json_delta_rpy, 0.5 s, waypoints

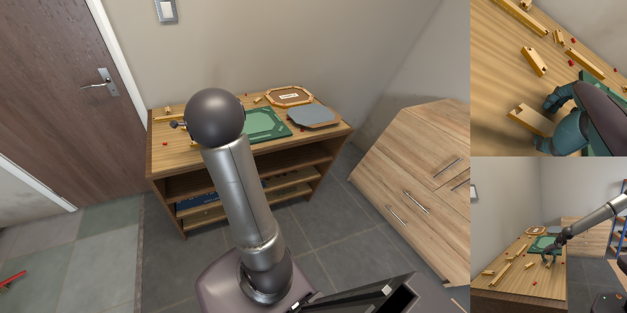R 642 -63 33, 0 0 -100, 93 -37 0, 44, tips 15 18 125, 24 77 126, 6 77 126, -10 40 66, -21 39 60. Base. Camera 12 114 603, 59 -34 -73, -49 -87 0

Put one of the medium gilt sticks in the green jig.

{"arm": {"position": {"x": -0.3, "y": 0.0, "z": 1.5}, "grip": 0.35, "thumb": {"thumb_x": -0.1, "thumb_y": 4.2, "thumb_z": -0.9}, "index": {"index_x": -1.0, "index_y": -5.2, "index_z": -0.9}, "middle": {"middle_x": 0.0, "middle_y": -7.0, "middle_z": -1.0}, "ring": {"ring_x": 0.0, "ring_y": 0.0, "ring_z": 0.1}, "little": {"little_x": 0.3, "little_y": 0.0, "little_z": 0.1}}}
